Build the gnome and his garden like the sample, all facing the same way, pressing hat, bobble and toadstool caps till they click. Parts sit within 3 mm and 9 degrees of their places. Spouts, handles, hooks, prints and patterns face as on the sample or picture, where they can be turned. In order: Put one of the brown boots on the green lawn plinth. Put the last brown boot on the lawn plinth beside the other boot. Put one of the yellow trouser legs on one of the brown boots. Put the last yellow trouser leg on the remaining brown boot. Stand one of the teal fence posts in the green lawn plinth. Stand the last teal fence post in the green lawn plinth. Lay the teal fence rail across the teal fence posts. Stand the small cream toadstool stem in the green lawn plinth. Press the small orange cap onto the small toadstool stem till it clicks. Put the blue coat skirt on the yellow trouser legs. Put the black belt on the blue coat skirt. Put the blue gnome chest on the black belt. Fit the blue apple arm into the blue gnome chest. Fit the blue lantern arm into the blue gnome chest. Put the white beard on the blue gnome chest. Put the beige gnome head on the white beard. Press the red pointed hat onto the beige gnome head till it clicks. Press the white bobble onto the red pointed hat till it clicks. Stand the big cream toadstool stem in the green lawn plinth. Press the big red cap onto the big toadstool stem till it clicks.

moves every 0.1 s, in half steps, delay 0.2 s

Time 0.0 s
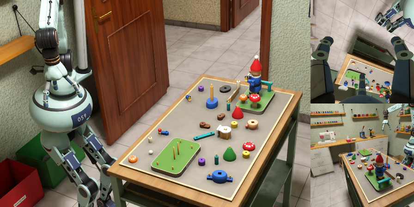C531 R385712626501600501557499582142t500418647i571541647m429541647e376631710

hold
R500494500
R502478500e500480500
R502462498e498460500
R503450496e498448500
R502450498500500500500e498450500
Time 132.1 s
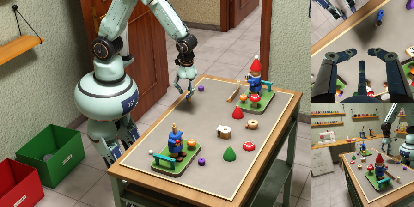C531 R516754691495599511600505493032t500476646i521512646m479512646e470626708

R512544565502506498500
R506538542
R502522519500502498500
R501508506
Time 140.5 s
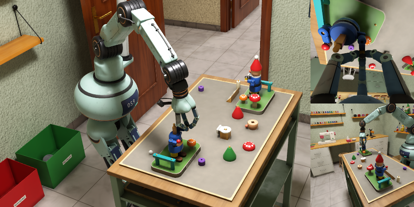C531 R511743600516599503567487573009t500486646i512507646m492505645e464646667

R497496506496486491500
hold
hold
hold
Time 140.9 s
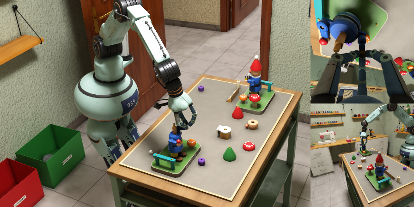C531 R511742602524597501555485582009t500486646i512507646m492505645e461642669

R502506500504502503500
R502512498505504507500
R502514498503504507500
R502510498501504506500
R502508498501504504500
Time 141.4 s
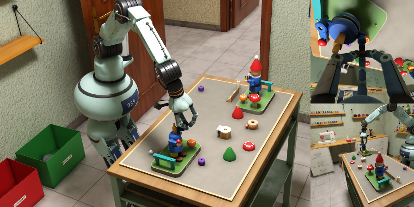C531 R511743602522598503557485581009t500486646i512507646m492505645e462644669

R502508498501504504500
hold
hold
hold
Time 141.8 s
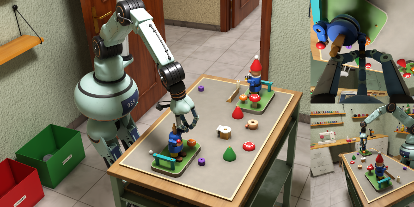C531 R512746601518598503560486579009t500486646i512507646m492505645e463646667

hold
R500500498500510512500
R503500494500518522500
R506502491503520527500
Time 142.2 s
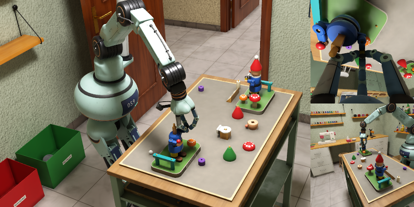C531 R512746601518598503560487579009t500486646i512507646m492505645e463646668

R504502491505522527500i499497499
R502502490507524526500
R502500490508524524500
R502502490508524520500
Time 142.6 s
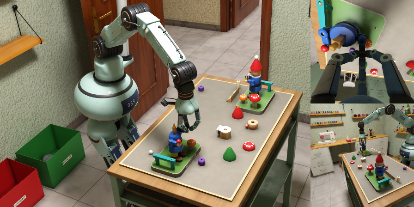C531 R512746600500600504572498569009t500486646i512507646m492505645e469652666

R502502490507524518500
R500502490507524516500
R498502491506520511500
R499502496505512507500
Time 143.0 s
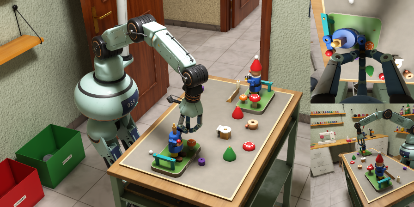C531 R512746598484598512584507553009t500486646i513507646m492505645e475666660

hold
hold
R500500500
R500500500498498498500
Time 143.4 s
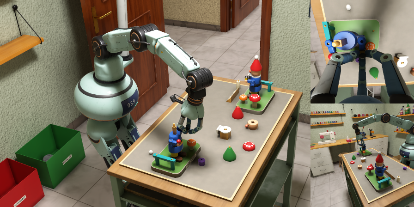C531 R511746597481597516588510547009t500486646i513507646m492505645e476671658

R499496504494490489500
R498492508490482478500
R496490511489478473500i497496499m501499500
R496490511487478473500t500504498i496496498m502499499
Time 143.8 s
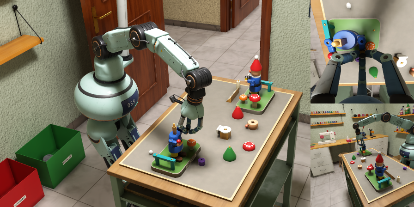C531 R512746597484598513587508549009t500486646i513507646m492505645e474667659

R496490511487476473500i495495497m503498498
R494492511489476473500t500505497i494495497m503498498
R497502507493482482500t500504498i496495497m501499499
R502510502499490494500
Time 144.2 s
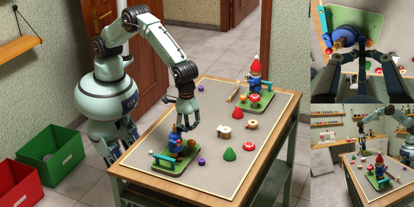C531 R511744599502600503578496563007t500487646i512507646m494504644e468650666

R506514499500494500500
R506510499m501500500
R504504499500498500500
R505500497500498500500
